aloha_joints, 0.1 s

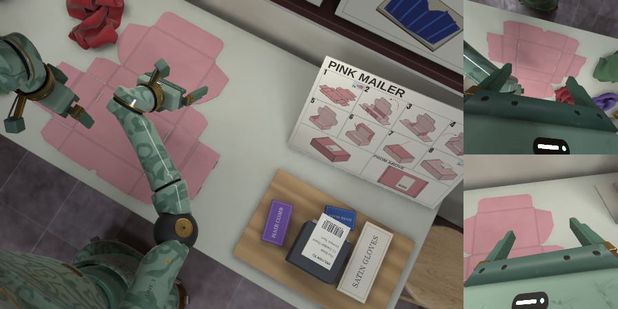R joints 78 -3 -69 61 47 -95 -97, 691 5 135, 73 -13 -67, 0 -98 19, 110. L joints 137 28 -108 95 158 -109 97, 459 121 321, 0 0 -100, 0 100 0, 110. Torso joints 314. Base. Camera 381 -339 1135, 20 14 -97, 52 -86 -1
[2.385, 0.487, -1.882, 1.663, 2.765, -1.895, 1.686, 1.00, 1.367, -0.051, -1.209, 1.061, 0.816, -1.663, -1.696, 1.00, 0.314, 0.000, 0.000, 0.000]

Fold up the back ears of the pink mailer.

[2.383, 0.487, -1.882, 1.663, 2.763, -1.893, 1.686, 1.00, 1.430, -0.092, -1.157, 0.927, 1.072, -1.897, -1.471, 1.00, 0.315, 0.000, 0.000, 0.001]
